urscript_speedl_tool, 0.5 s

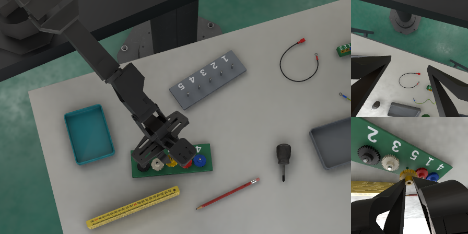R -26 1359 386, 26 93 -25, 70 0 72, 13. L 207 1241 799, -1 100 5, 93 0 38, 66. Camera 1416, -1 94 34, 100 1 0

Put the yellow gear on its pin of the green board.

speedl(in_tool([0.006, -0.001, 0.013, 0.00, 0.02, -0.01]), a=5) # right
rq_move(244) # right
speedl(in_tool([0.000, 0.000, 0.000, 0.00, 0.00, 0.00]), a=5) # left
rq_move(0) # left
